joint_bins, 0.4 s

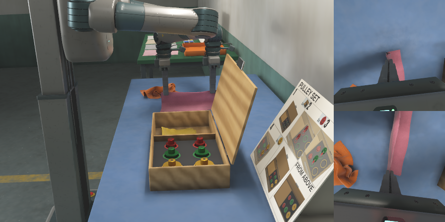R joints 85 4 -109 123 -105 78 -58, 357 55 877, 0 -1 -100, 0 -100 1, 3. L joints 76 23 -91 99 77 -86 77, 573 54 877, -1 0 -100, 0 -100 0, 2. Torso joints 753. Base. Camera 350 -1628 1379, 0 94 -33, 100 -2 -4

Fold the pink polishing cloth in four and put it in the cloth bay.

121 116 124 111 124 125 126 12 122 138 125 129 122 135 121 0 128 128 128 128
